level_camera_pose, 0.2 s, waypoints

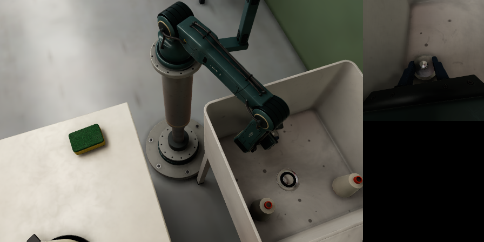R 372 1171 488, 60 72 35, 51 0 -86, 42. Camera 1196, 0 91 42, 100 0 0
R593793372560572535551500414042

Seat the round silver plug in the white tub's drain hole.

R593793372560572534550500413002
